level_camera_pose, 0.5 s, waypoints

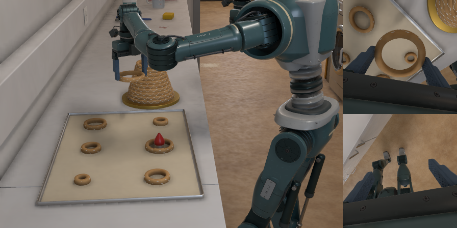R 266 468 1969, 0 100 0, 57 0 82, 110. L -147 517 1675, 0 100 -1, 86 0 51, 93. Base. Camera 689, -1 37 93, 100 1 0
R566617742500600500557500582110 L463629669500600499586500551093 B500500500

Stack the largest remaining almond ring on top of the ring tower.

L473625711499600499582501558091
